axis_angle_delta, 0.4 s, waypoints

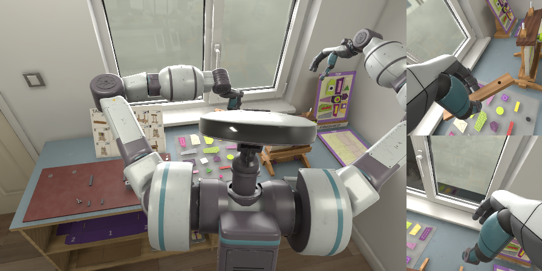R 848 -463 536, -5 33 -94, 99 16 0, 76, tips 21 10 153, 30 106 155, 6 106 154. L 686 -29 380, -5 -4 -100, -89 45 3, 21, tips 22 -39 152, 33 -80 154, 8 -80 154. Base. Camera -313 112 1112, 75 0 -67, 2 -100 2

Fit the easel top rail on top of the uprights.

right position: -0.1 0.0 -0.1; rotation: 0.35 0.91 -0.23 0.1; gripper: 7.6; thumb: 0.0 0.0 0.0; index: 0.0 0.0 0.0; middle: 0.0 0.0 0.0
left position: 1.6 -14.6 5.3; rotation: 0.06 -0.01 1.00 13.3; gripper: 0.6; thumb: 0.1 -1.4 -0.4; index: -0.1 0.8 -0.2; middle: 0.0 0.8 -0.3
base: 0.0 0.0 0.0
